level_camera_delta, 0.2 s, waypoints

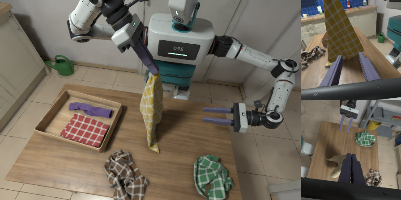R 35 351 389, 57 80 -19, -17 -11 -98, 3. L 299 607 374, -91 32 26, 27 1 96, 46. Base. Camera 800, 5 80 59, 100 -6 0

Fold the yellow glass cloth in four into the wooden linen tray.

R482471515498499494498 L488503505500498504500 B500500500
